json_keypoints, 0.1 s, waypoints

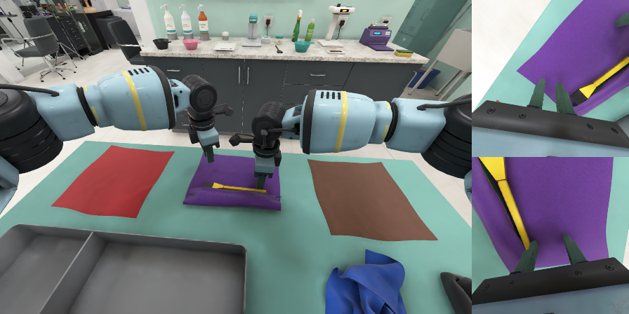R 530 -76 834, -3 1 -100, 99 -10 -3, 50. L 594 87 872, -1 -1 -100, -91 -41 1, 21. Base. Head 0 46. Camera 211 0 1262, 70 0 -72, 0 -100 0
{"right": {"points": [533.7, -77.0, 954.1, 495.4, -72.5, 835.2, 565.2, -79.5, 833.2]}, "left": {"points": [595.5, 88.1, 992.3, 575.4, 78.6, 872.6, 613.1, 95.7, 872.0]}, "base": [0.0, 0.0, 0.000], "head": [-0.001, 0.801]}

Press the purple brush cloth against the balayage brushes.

{"right": {"points": [534.7, -76.2, 953.8, 496.0, -71.6, 835.0, 565.8, -78.6, 832.8]}, "left": {"points": [577.4, 82.5, 987.3, 553.8, 78.7, 867.9, 594.6, 85.6, 866.8]}, "base": [-0.3, 0.0, 0.000], "head": [-0.006, 0.800]}
